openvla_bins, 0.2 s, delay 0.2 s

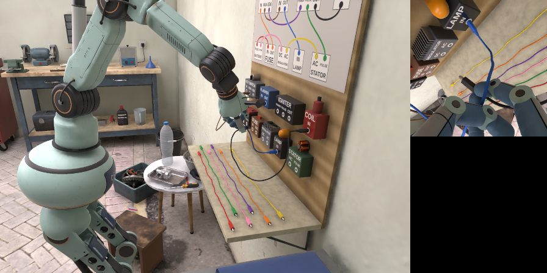R 121 -29 948, 35 64 68, -77 62 -18, 13, tips 0 28 100, 5 0 141, -11 2 144. Base. Camera 547, 1 -93 -37

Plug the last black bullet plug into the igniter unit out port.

148 120 115 133 148 141 18 128 128 128 128 128 128 128 128 128 128 128 128
